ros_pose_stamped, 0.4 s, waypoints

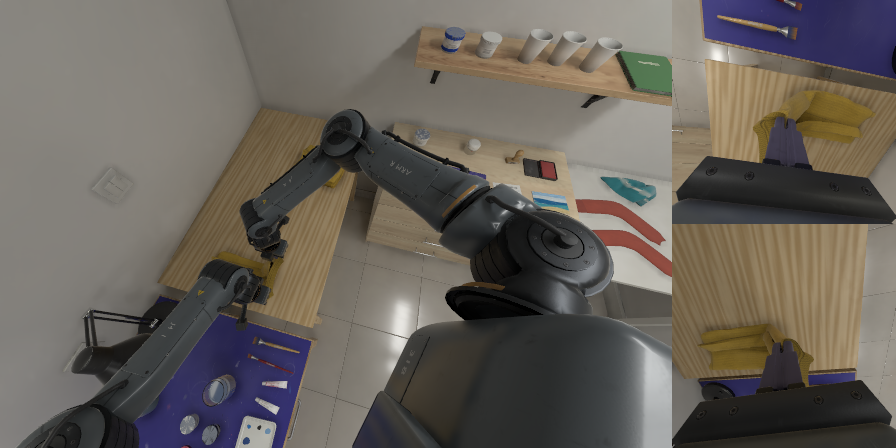R 514 -132 201, 12 4 -99, -94 -33 -12, 3. L 465 9 201, 11 4 -99, 94 33 12, 3. Base. Head -56 65. Camera 194 -50 978, 24 -35 -90, -83 -56 0
right_pose: {position: {x: 0.5141, y: -0.1318, z: 0.2005}, orientation: {x: -0.814, y: 0.578, z: -0.036, w: 0.049}}
right_gripper: {position: 0.0027}
left_pose: {position: {x: 0.4649, y: 0.0087, z: 0.2010}, orientation: {x: 0.578, y: 0.814, z: 0.047, w: 0.036}}
left_gripper: {position: 0.0029}
base: {forward: 0.0000, left: 0.0000, turn_left: 0.000}
head: {pan: -0.975, tilt: 1.131}

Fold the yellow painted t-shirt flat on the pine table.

right_pose: {position: {x: 0.5140, y: -0.1316, z: 0.2007}, orientation: {x: -0.814, y: 0.578, z: -0.035, w: 0.047}}
right_gripper: {position: 0.0022}
left_pose: {position: {x: 0.4649, y: 0.0085, z: 0.2012}, orientation: {x: 0.578, y: 0.814, z: 0.047, w: 0.035}}
left_gripper: {position: 0.0022}
